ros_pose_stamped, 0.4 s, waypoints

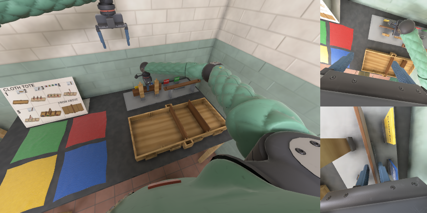R 931 -192 69, 0 0 -100, 100 2 0, 26. L 796 -27 508, 0 0 -100, 0 -100 0, 110. Base. Head -20 48. Camera 142 -29 712, 62 -23 -75, -34 -94 0
right_pose: {position: {x: 0.9305, y: -0.1920, z: 0.0689}, orientation: {x: -0.699, y: -0.715, z: -0.002, w: 0.000}}
right_gripper: {position: 0.0264}
left_pose: {position: {x: 0.7962, y: -0.0270, z: 0.5082}, orientation: {x: -1.000, y: 0.000, z: 0.001, w: 0.001}}
left_gripper: {position: 0.1100}
base: {forward: 0.0000, left: 0.0000, turn_left: 0.000}
head: {pan: -0.350, tilt: 0.837}

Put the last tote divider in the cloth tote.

right_pose: {position: {x: 0.9307, y: -0.1920, z: 0.0691}, orientation: {x: -0.699, y: -0.715, z: 0.002, w: -0.002}}
right_gripper: {position: 0.0004}
left_pose: {position: {x: 0.7962, y: -0.0267, z: 0.5083}, orientation: {x: -1.000, y: 0.000, z: 0.001, w: 0.001}}
base: {forward: 0.0002, left: -0.0004, turn_left: 0.000}
